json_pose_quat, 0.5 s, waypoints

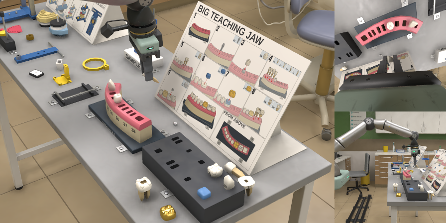R 705 80 146, 9 3 -100, 24 97 5, 16. Camera 112 -910 809, 46 69 -56, 83 -55 0
{"arm": {"position": [0.705, 0.080, 0.146], "rotation": [0.045, 0.120, 0.992, 0.018], "gripper": 0.016}}

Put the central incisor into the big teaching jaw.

{"arm": {"position": [0.701, 0.118, 0.154], "rotation": [0.037, 0.385, 0.914, 0.127], "gripper": 0.008}}
